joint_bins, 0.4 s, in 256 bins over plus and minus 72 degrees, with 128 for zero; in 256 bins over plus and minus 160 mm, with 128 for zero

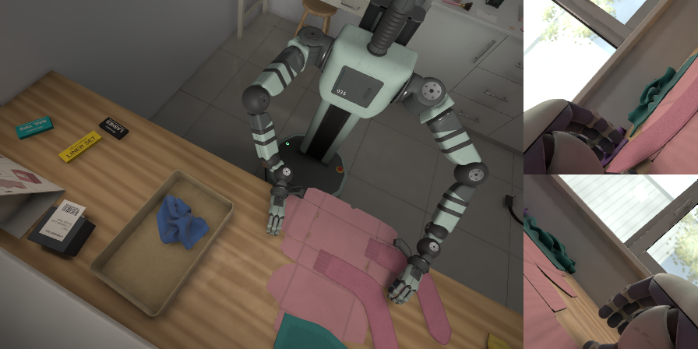R joints 86 15 38 85 -39 55 -77, 633 -24 763, 68 20 -70, 68 18 71, 25, tips 12 21 104, 17 59 106, 3 60 105, -11 60 103. L joints 64 62 72 66 -36 -6 -87, 638 409 765, 70 -17 -70, -67 18 -72, 28, tips 11 -19 104, 18 -60 105, 3 -60 105, -10 -60 102. Torso joints 624. Base. Camera 915 -48 1664, -44 -11 -89, -45 88 11

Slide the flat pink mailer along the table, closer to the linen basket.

127 129 128 129 125 128 125 126 128 126 128 128 128 128 128 128 128 128 128 128 128 130 127 132 128 130 126 116 129 128 128 128 128 128 128 128 128 128 128 128 128 128 128 128
